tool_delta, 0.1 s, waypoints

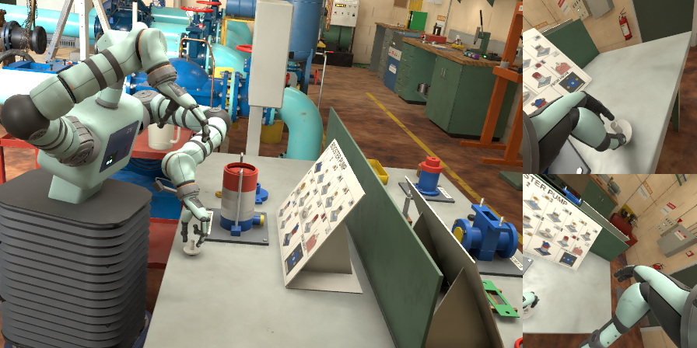R -141 335 1082, -1 100 1, 88 1 -47, 81, tips 13 -23 96, 18 100 97, 3 101 98. L -116 652 1171, -13 96 -25, -88 0 47, 16, tips 13 -19 104, 13 -60 105, 5 -36 62. Base. Camera 690, 4 36 93, 99 -10 0

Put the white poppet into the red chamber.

R500500500500500499500t500500500i500500500m500500500 L500499501500498500495t500495500i500505500m500500499 B500501500
